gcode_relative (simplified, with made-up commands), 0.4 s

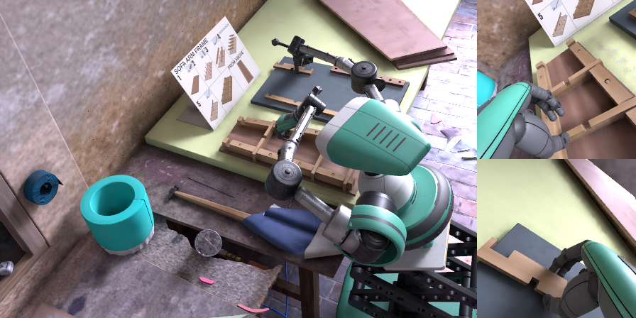R 588 -726 73, 11 -2 -99, -13 -99 1, 32, tips 15 23 124, 24 69 126, 7 70 125, -10 40 64, -21 39 58. L 482 -215 148, -1 -4 -100, -100 5 1, 24, tips 15 -27 124, 24 -66 125, 7 -66 125, -10 -40 66, -22 -39 59. Base. Camera 42 1073 1445, 32 -62 -71, -93 -34 -12

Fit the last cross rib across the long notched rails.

T1 G91 G1 X0.3 Y0.4 Z17.6 A0.0 B0.0 C0.0 S16.8
T1 M100 (index) -0.1 -1.2 0.3
T1 M100 (middle) -0.1 -1.7 -0.4
T1 M100 (ring) 0.1 -0.1 -2.6
T1 M100 (little) 0.0 1.0 -1.6
T2 G91 G1 X0.0 Y0.0 Z0.0 A0.0 B0.0 C0.0 S23.8
